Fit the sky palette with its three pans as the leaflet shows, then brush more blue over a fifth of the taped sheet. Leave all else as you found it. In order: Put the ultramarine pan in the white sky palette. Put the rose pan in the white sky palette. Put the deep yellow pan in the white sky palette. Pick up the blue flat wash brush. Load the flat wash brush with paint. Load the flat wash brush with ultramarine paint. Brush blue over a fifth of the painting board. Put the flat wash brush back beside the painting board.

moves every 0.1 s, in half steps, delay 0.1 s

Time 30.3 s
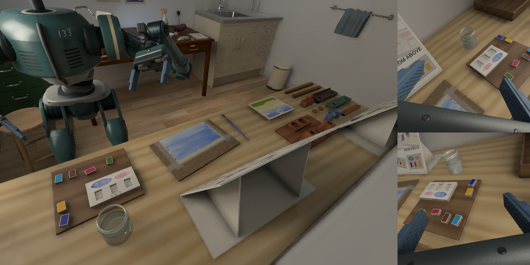C541 R378600331583538458450514414110e283628382 L464572378496551414413540528110e486597476

hold
B496503495
B485509482
B471517466
B459525454
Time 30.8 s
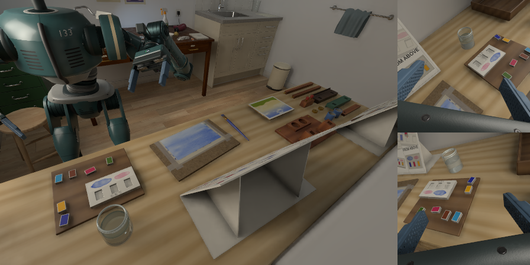C541 R373600337580538454446514417110e281628393 L462572380491551415414540532110e488597476

B455528450
B457527451
B467520461
B480512476
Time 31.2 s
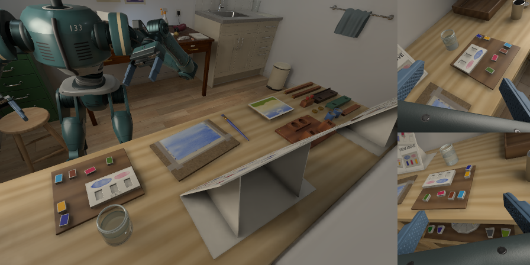C541 R361600357573538444435514425110e277628424 L454572388480551416419540544110e494597479

hold
hold
hold
hold
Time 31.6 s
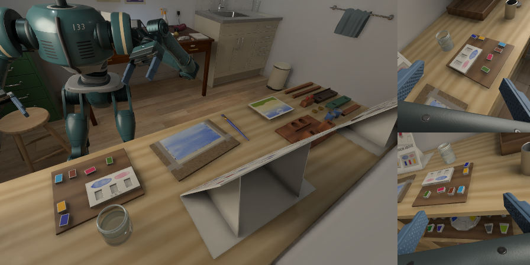C541 R360600358573538442434514426110e277628428 L454572388479551417420540545110e494597479

hold
hold
L490510480502492501460
L482522457505484505460e508482461
L473534437508478508460e494502421
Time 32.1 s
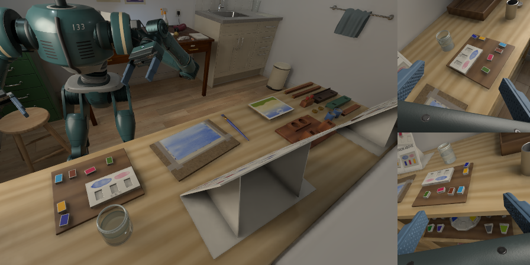C541 R360600359573538442434514426110e277628428 L452573385481552417418539542100e495595475

L467540422511474510460e478520392
L462542413511472510460e459526378
L460544413511472510460
L459546414509472510467
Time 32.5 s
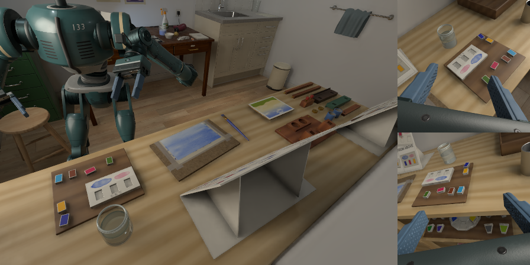C541 R360600359572538442434514426110e277628428 L446581369493557418409531529064e488600452

L459546414509472510500
L460546413509474510500
L460546413507474511500
L461546415507472513500e438502431
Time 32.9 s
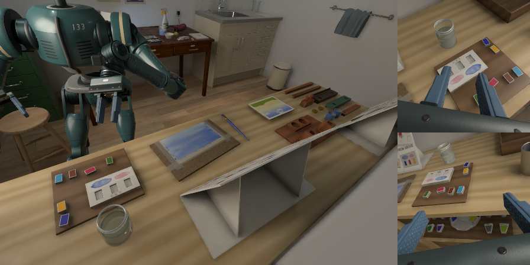C541 R360600359572538442434514426110e277628428 L437591350505562422403523512036e475603434

L461546415507472513500e454480436
L460546413507472513500e463460437
L461548415506474513500e464452441
L461550415504474514500e458450443
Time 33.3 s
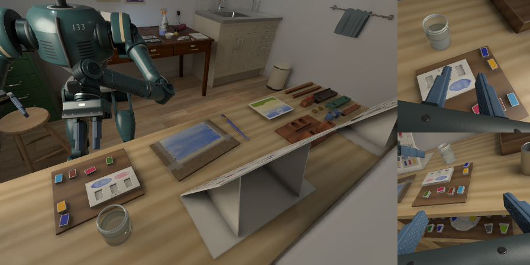C541 R360600359572538442434514426110e277628428 L429600332514567427401514494036e466596421

L461552417504474514500e450450443
L463552423504474515500e444450446
L468550432504476515500e442454453
L476544450503478512500e450466466
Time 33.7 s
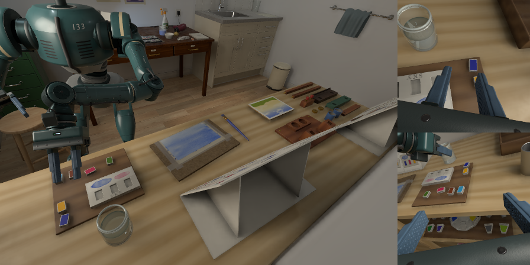C541 R360600359572538442434514426110e277628428 L421611316521571433403505475036e454586409

L485538469501482510500e463478477
L492524486500490506500
hold
L498500501501500502500
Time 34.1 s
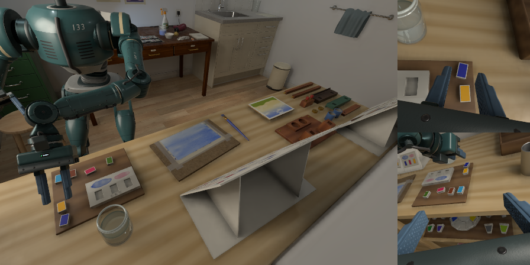C541 R360600359573538442434514426110e277628428 L419617310524573436406501465036e449583406

L500500500
hold
hold
hold
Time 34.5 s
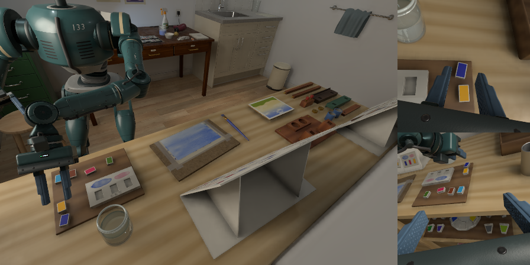C541 R360600359573538442434514426110e277628428 L419617310524573436406500465036e449583407

L506514484500500500492
L513528470
L512536468e477496492
L507534473500502500500e480494493
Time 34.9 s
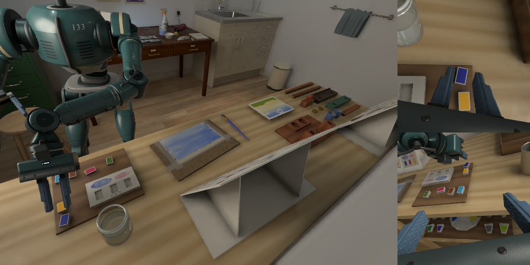C541 R360600359573538442434514426110e277628428 L421622305524573436406500465028e446583405

L506528482e484496494
L504526491500502500500
L501522498
L500520500
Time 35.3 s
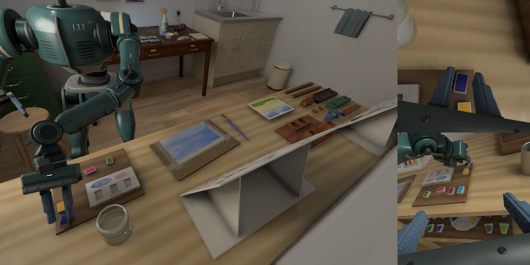C541 R360600359573538442434514426110e277628428 L422627302523573436406500466028e443584405

L500512500
hold
hold
L498500501500500500487
hold
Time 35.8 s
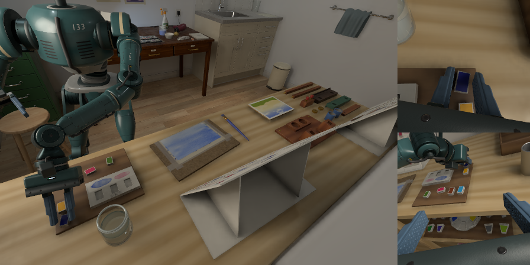C541 R360600359573538442434514426110e277628428 L422629302523573436406500466027e443584405

L500500500
hold
hold
L500500500500500500495
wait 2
L500484500
L503468503
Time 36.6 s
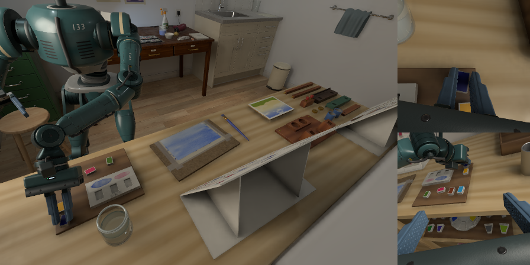C541 R360600359573538442434514426110e277628428 L421629302523573436406500466018e443584405

L515460517500496500500
L530468535500490500500
L547478554500484500500
L557492566500482500500
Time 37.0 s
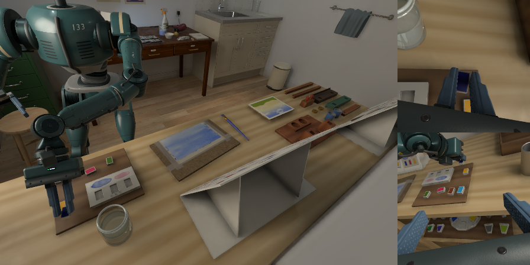C541 R360600359573538443434514426110e277628428 L426621308526573436407500462018e453582408

L554504562500482500500
L542510549500482500500
L525514533502482499500
L515516519502486499500
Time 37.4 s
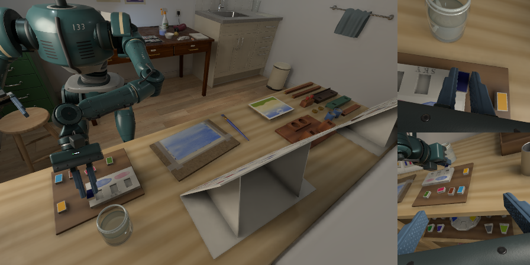C541 R360600359573538443434514426110e277628428 L436622319534573440413500451018e462585413

L506512509
hold
hold
hold
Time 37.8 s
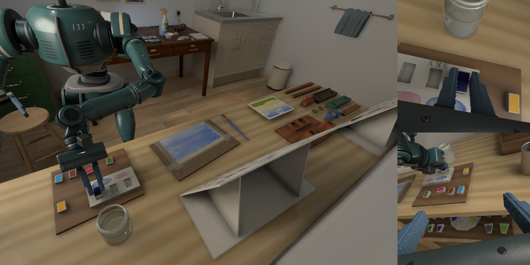C541 R360600359573538442434514426110e277628428 L437624321537573442415500447018e462586413

L499504498
L501508498500498500500
L500510500
L500510500
L500510500
